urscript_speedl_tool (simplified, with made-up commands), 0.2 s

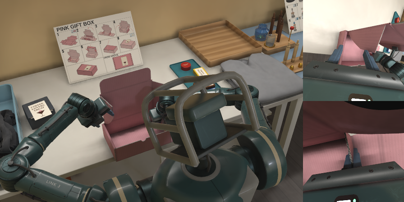R -9 1026 1094, -16 94 32, 91 1 42, 2. L -224 878 975, 24 81 53, 80 -47 36, 61. Base. Camera 1823, -3 63 77, 100 4 0

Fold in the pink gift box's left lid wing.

right: speedl(in_tool([0.000, 0.000, 0.000, 0.00, 0.00, 0.00]), a=5)
right: rq_move(255)
left: speedl(in_tool([-0.042, 0.037, 0.029, 0.65, -0.10, 0.25]), a=5)
left: rq_move(70)
set_base([0.000, 0.000, 0.00])
